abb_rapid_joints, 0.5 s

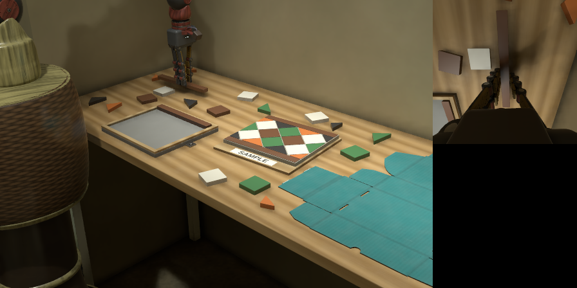R joints -19 39 29 77 0 35 -86, 639 209 45, 0 0 -100, 97 26 0, 22. Torso joints 286. Base. Camera -207 -1513 709, 44 79 -43, 86 -50 -5
MoveAbsJ [-18.8,38.6,28.9,77.1,0.3,35.0,-86.4], vmax, fine, tool0;
g_MoveTo 21.8;
Set_torso [286.5];
Set_base [0.0,0.0,0.0];

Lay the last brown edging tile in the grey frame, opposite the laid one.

MoveAbsJ [-16.4,27.1,32.1,88.4,0.5,32.0,-67.4], vmax, fine, tool0;
g_MoveTo 12.0;
Set_base [0.1,0.0,0.0];
